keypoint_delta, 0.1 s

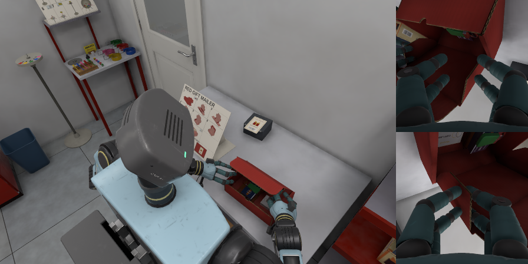R 243 844 481, 18 44 88, -83 -42 38, 1, tips 19 -8 131, 19 10 131, -19 10 131, -19 -7 130. L 62 862 610, 89 46 7, -27 38 89, 43, tips 18 30 131, 19 -29 131, -19 -29 131, -19 29 131. Base. Camera 991, -6 70 71, 100 8 0

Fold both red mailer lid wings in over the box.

R500501499497496504504500500t501506498i500492497m500483491r500510496 L476495500497507501497508491t500500500i500500500m500500500r500500500 B500500500
